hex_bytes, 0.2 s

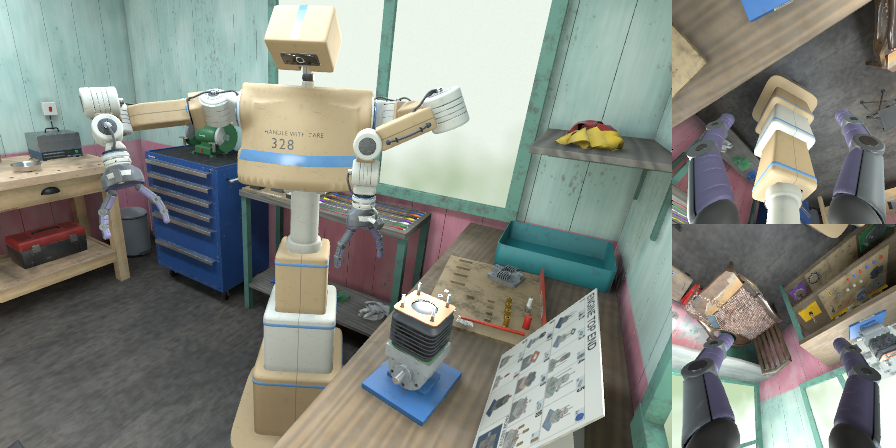R -461 368 871, 33 89 -31, 92 -22 34, 120, tips 0 -68 146, 0 68 147. L 90 459 943, 1 100 -1, -86 0 -51, 121, tips 0 69 146, 0 -69 147. Base. Camera 1519, 2 36 93, 100 -6 0

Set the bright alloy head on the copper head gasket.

8098057FB8008008000D48008008008008008007C86D39047DE84365A08E800800800800800800800800800
